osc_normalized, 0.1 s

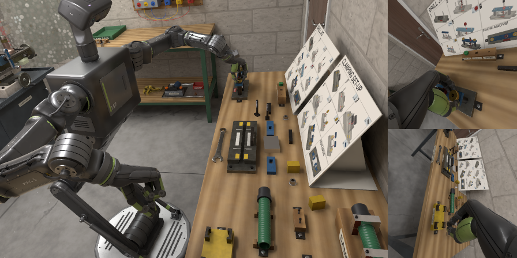R 453 -450 200, 35 -20 -91, 40 91 -4, 0, tips 14 37 123, 19 48 125, 6 44 68, -10 41 60, -22 40 55. L 443 462 98, 0 0 -100, -58 -82 0, 22, tips 15 -30 124, 23 -66 125, 6 -67 125, -10 -41 63, -21 -40 57. Base. Camera 748 -837 703, -34 77 -54, 94 33 -12

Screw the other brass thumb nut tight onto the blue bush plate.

[-0.005, 0.000, 0.002, 0.000, 0.000, 0.000, 1.00, 0.000, 0.000, 0.000, 0.000, 0.000, 0.000, 0.000, 0.000, 0.000, 0.000, 0.000, 0.000, 0.000, 0.000, 0.000, -0.006, -0.001, 0.003, -0.004, 0.002, -0.295, 0.85, 0.000, 0.000, 0.000, 0.000, 0.000, 0.000, 0.000, 0.006, 0.000, 0.000, 0.000, -0.009, 0.003, -0.002, -0.006, 0.000, 0.000, 0.000]
